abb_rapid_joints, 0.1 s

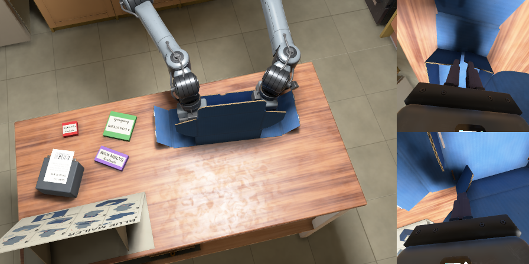R joints 2 -4 -15 87 13 -69 12, 506 -119 87, 34 7 -94, 15 98 13, 0. L joints 13 -6 -2 74 -39 -87 -55, 484 108 81, -2 -13 -99, 99 -14 0, 19. Torso joints 787. Base. Camera 1029 -226 1343, -38 8 -92, 25 97 -2
T_ROB_R: MoveAbsJ [2.0,-4.1,-15.1,87.1,12.6,-69.2,12.0], vmax, fine, tool0;
T_ROB_R: g_MoveTo 0.0;
T_ROB_L: MoveAbsJ [13.2,-6.4,-1.9,73.8,-39.0,-87.4,-55.4], vmax, fine, tool0;
T_ROB_L: g_MoveTo 19.5;
Set_torso [786.7];
Set_base [0.0,0.0,0.0];

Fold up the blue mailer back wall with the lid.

T_ROB_R: MoveAbsJ [1.8,-4.3,-15.2,85.4,12.4,-68.8,12.1], vmax, fine, tool0;
T_ROB_L: MoveAbsJ [13.2,-5.9,-6.1,72.7,-37.2,-86.0,-53.8], vmax, fine, tool0;
T_ROB_L: g_MoveTo 34.5;
Set_torso [784.9];
Set_base [0.1,-0.2,0.0];
